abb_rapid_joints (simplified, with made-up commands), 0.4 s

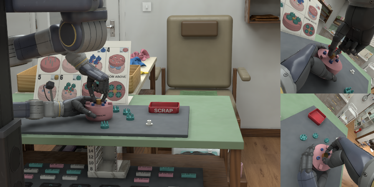R joints -55 77 87 67 -113 -80 80, 540 -149 91, -1 1 -100, 4 -100 -1, 6, tips 16 31 124, 15 62 125, 6 44 68, -9 40 61, -20 39 54. L joints 5 27 -44 59 117 -29 -30, 537 -148 51, -11 -96 -25, -97 16 -19, 96, tips 15 9 124, 21 -109 121, 4 -105 126, -12 -103 123, -28 -101 104. Torso joints 618. Base. Camera -1136 -505 485, 97 12 -22, 12 -99 -1
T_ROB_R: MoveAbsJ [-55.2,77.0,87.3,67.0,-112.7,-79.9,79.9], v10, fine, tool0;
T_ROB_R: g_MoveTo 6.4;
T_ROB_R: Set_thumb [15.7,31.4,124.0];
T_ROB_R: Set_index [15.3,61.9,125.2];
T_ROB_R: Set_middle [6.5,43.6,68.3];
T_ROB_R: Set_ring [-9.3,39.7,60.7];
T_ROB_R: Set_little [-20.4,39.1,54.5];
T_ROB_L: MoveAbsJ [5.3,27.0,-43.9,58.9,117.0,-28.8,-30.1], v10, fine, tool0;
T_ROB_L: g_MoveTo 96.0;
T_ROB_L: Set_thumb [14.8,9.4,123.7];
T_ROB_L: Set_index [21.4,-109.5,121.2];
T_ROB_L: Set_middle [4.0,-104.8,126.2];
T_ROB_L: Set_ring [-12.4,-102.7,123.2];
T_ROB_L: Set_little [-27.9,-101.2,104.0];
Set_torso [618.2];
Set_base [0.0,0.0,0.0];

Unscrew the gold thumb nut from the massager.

T_ROB_R: MoveAbsJ [-65.0,79.2,95.2,89.2,-94.7,-50.9,26.7], v300, fine, tool0;
T_ROB_R: g_MoveTo 0.0;
T_ROB_R: Set_thumb [16.2,42.3,121.3];
T_ROB_R: Set_index [17.3,49.4,121.4];
T_ROB_R: Set_middle [6.5,43.6,64.4];
T_ROB_R: Set_ring [-10.3,40.6,56.9];
T_ROB_R: Set_little [-20.5,40.1,52.0];
T_ROB_L: MoveAbsJ [5.1,27.1,-43.9,58.5,117.1,-28.8,-29.9], v10, fine, tool0;
T_ROB_L: g_MoveTo 86.3;
T_ROB_L: Set_thumb [12.9,-5.6,126.5];
T_ROB_L: Set_index [20.3,-105.2,122.6];
T_ROB_L: Set_middle [4.7,-93.5,127.1];
T_ROB_L: Set_ring [-12.7,-98.6,124.2];
T_ROB_L: Set_little [-27.5,-102.7,103.8];
